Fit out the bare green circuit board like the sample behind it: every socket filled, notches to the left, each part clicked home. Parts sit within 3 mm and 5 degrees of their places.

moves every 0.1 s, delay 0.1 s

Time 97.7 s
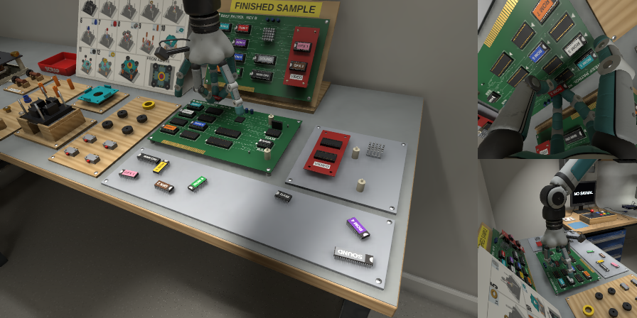C540 R478589416500600500550500587014t500486646i588471645m509513645r491512646l411471645e448466340

R499513500501497500500
R500506499
R500500499i501500500m499494497r501494497
hold
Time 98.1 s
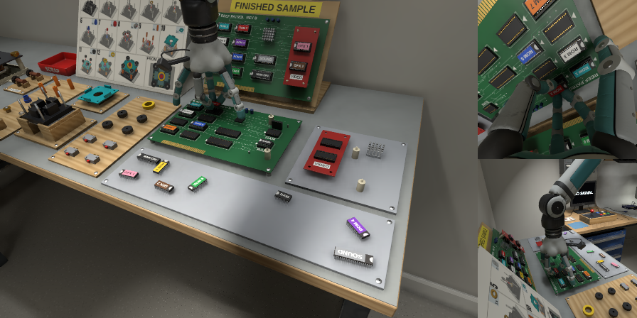C540 R478593417500600500545500589014t500486646i588471645m509513645r491512646l411471645e448469341

hold
hold
R500499497
R500500496
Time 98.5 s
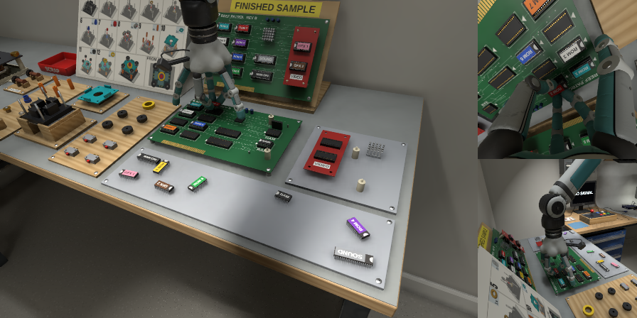C540 R478593417500600500545500589014t500485646i589471645m509512645r491512645l411471645e448469341

hold
R500501498
R500502498
R500503498
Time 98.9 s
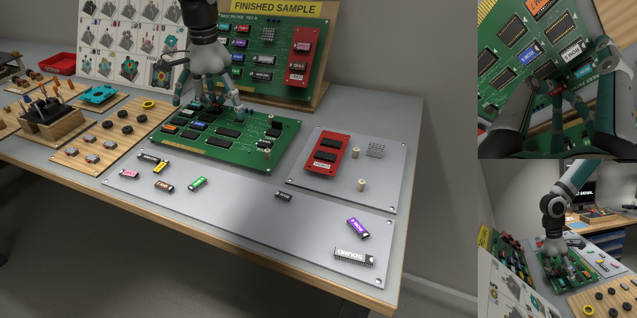C540 R478594416500600500545500589014t500485646i589471645m509512645r491512645l411471645e449469341

R500502498
R500501499
hold
hold
